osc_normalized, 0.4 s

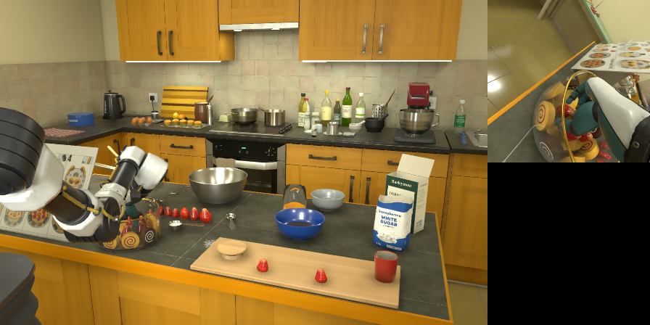R 609 -147 48, 18 -1 -98, 9 100 0, 19, tips 15 23 124, 15 70 125, 7 44 70, -10 41 62, -22 40 55. Base. Camera -546 -539 557, 97 3 -25, 3 -100 -1

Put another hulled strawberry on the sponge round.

[0.001, -0.056, 0.297, -0.019, 0.042, -0.076, 0.59, 0.000, 0.000, 0.000, 0.000, 0.000, 0.000, -0.001, -0.003, 0.016, 0.001, 0.000, 0.013, 0.002, 0.001, 0.017, 0.000, 0.000, 0.000]
